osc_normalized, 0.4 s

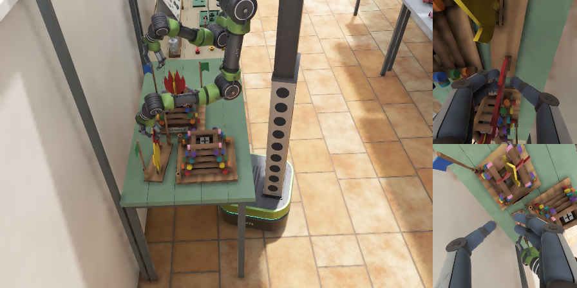R 493 187 1212, 0 0 -100, -97 26 0, 30, tips 0 -24 146, 12 23 146, -12 23 147. L 458 420 975, -6 -18 -98, 99 10 -8, 18, tips 0 18 146, 12 -17 147, -12 -16 147. Base. Camera -189 1609 2203, 19 -68 -71, -97 -23 -4

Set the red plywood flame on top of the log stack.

[0.000, 0.000, 0.000, 0.000, 0.000, 0.000, 0.52, 0.000, 0.000, 0.000, 0.000, 0.000, 0.000, 0.000, 0.000, 0.000, -0.001, -0.002, -0.119, 0.000, 0.000, 0.000, 0.96, 0.000, -0.041, 0.000, 0.000, 0.047, 0.001, 0.000, 0.048, 0.001, 0.000, 0.000, 0.000]
